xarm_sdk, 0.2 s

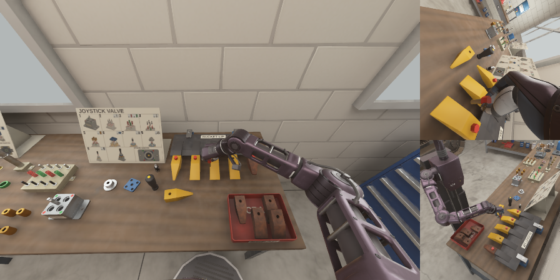R 484 111 153, 33 9 -94, -25 97 0, 5, tips 12 27 105, 13 53 106, 5 37 54, -8 36 48, -18 35 43. Base. Camera 130 19 651, 68 17 -71, 25 -97 0
arm.set_servo_cartesian([484.4, 110.6, 152.6, 179.9, 19.9, -165.5])
arm.set_gripper_position(53)
arm.move_thumb(12.4, 27.5, 104.7)
arm.move_index(13.4, 52.8, 105.7)
arm.move_middle(5.5, 37.4, 54.5)
arm.move_ring(-8.1, 35.6, 48.0)
arm.move_little(-18.3, 34.7, 43.4)
base.move(0.0, 0.0, 0.0)

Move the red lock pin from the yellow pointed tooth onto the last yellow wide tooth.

arm.set_servo_cartesian([523.2, 70.6, 151.2, 180.1, 20.0, -165.4])
arm.set_gripper_position(0)
arm.move_thumb(12.7, 31.9, 103.5)
arm.move_index(14.1, 47.4, 104.3)
arm.move_middle(5.5, 37.4, 56.4)
arm.move_ring(-8.1, 34.6, 49.8)
arm.move_little(-17.3, 34.0, 45.1)
